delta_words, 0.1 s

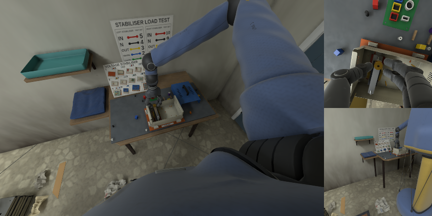R -62 669 541, 0 100 0, 89 0 46, 28, tips 0 -26 176, 15 25 178, -15 25 178. Base. Head -17 53. Camera 1572, 0 80 60, 100 0 0

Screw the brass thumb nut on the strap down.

R left 1 down 1 near 1 ccw 25 open 1t500499501i500500499m500500500
